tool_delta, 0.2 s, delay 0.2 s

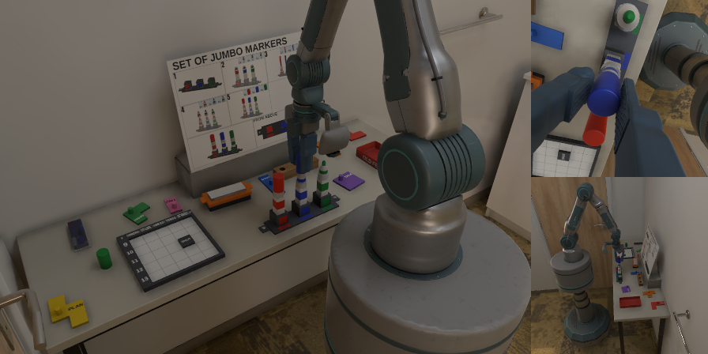R 84 625 949, 0 100 -2, 53 -2 -85, 27. Base. Camera 784, -1 57 82, 100 2 0

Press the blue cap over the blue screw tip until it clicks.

R500501511500500500489 B500500500
